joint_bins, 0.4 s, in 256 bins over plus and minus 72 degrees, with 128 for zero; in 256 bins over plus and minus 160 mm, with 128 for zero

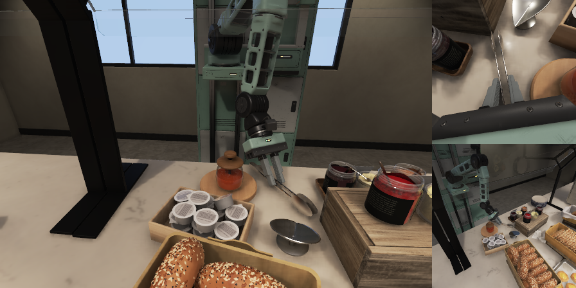R joints -23 59 -10 119 159 40 13, 728 53 23, 56 32 -77, 49 -87 0, 20. Torso joints 844. Camera 1253 -62 368, -90 -8 -42, -9 100 0

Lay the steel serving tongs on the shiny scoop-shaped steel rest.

127 126 127 129 129 129 128 0 128
